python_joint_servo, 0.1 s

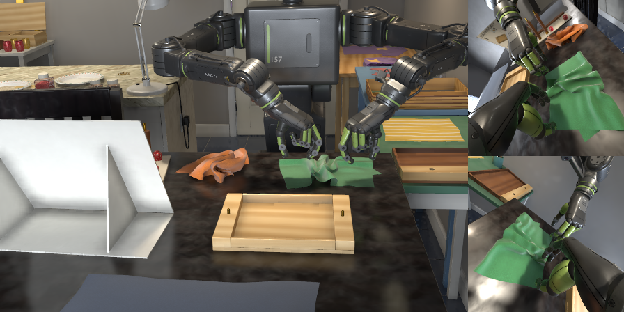R joints 86 21 -90 78 109 -57 -38, 509 28 987, 0 1 -100, 3 100 1, 43, tips 15 18 124, 24 75 125, 6 76 126, -10 41 66, -22 39 59. L joints 85 53 -90 94 107 -54 -37, 506 180 978, 1 1 -100, -34 94 0, 42, tips 15 -18 125, 24 -76 126, 6 -76 125, -10 -40 66, -21 -40 59. Torso joints 456. Base. Camera 1840 70 1482, -93 -14 -35, -13 99 -4
right.servo_j([1.504, 0.363, -1.569, 1.359, 1.900, -0.993, -0.669])
right.gripper.move(0.043)
right.move_thumb(0.015, 0.018, 0.124)
right.move_index(0.024, 0.075, 0.125)
right.move_middle(0.006, 0.076, 0.126)
right.move_ring(-0.010, 0.041, 0.066)
right.move_little(-0.022, 0.039, 0.059)
left.servo_j([1.487, 0.917, -1.579, 1.633, 1.872, -0.949, -0.640])
left.gripper.move(0.042)
left.move_thumb(0.015, -0.018, 0.125)
left.move_index(0.024, -0.076, 0.126)
left.move_middle(0.006, -0.076, 0.125)
left.move_ring(-0.010, -0.040, 0.066)
left.move_little(-0.021, -0.040, 0.059)
torso.move(0.456)
base.move(0.000, 0.000, 0.000)

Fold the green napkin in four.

right.servo_j([1.440, 0.289, -1.534, 1.208, 1.946, -1.068, -0.891])
right.move_thumb(0.015, 0.017, 0.124)
right.move_middle(0.006, 0.076, 0.125)
right.move_little(-0.021, 0.039, 0.059)
left.servo_j([1.446, 0.895, -1.583, 1.621, 1.857, -0.919, -0.662])
left.move_index(0.024, -0.075, 0.126)
